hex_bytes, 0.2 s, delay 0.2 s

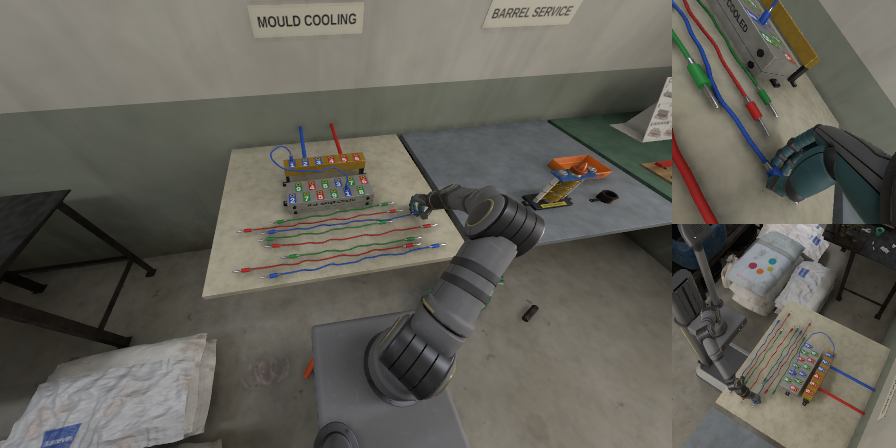R 312 661 590, 7 100 6, -38 -3 93, 8, tips 12 26 104, 21 48 106, 5 47 104. Base. Head -9 52. Camera 674, 0 78 62, 100 0 0

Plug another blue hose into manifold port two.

82581F702800800800FFF800800800800800800800800800800800800800800
